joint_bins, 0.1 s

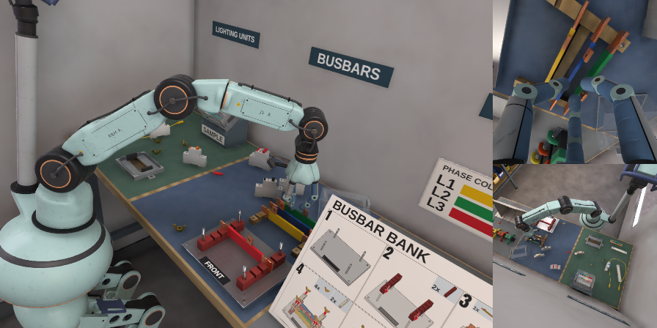R joints 45 39 54 8 78 -47, 443 -436 86, 0 -1 -100, 100 2 0, 19, tips 0 -17 146, 15 9 147, -15 9 147. Torso joints 152. Base. Camera -229 -891 654, 61 62 -50, 74 -66 9

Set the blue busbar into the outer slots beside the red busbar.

127 129 133 128 123 128 34 128 128 128 128 128 128 128 128 128 128 128 128 128
